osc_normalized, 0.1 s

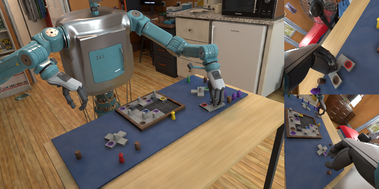R 511 -310 948, -1 0 -100, 79 61 0, 21, tips 15 29 124, 24 64 125, 6 65 125. L 707 222 818, 0 0 -100, -93 37 0, 8, tips 15 -34 125, 24 -59 126, 6 -57 126. Base. Camera 1234 -482 1341, -74 47 -48, 58 81 -11

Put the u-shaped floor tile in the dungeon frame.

[0.000, 0.000, 0.000, 0.000, 0.000, 0.000, 0.56, 0.000, 0.000, 0.000, 0.000, 0.000, 0.000, 0.000, 0.000, 0.000, 0.000, 0.000, 0.000, 0.000, 0.000, 0.000, 1.00, 0.006, -0.027, -0.009, -0.001, 0.006, -0.007, 0.000, 0.015, -0.010, 0.000, 0.000, 0.000]
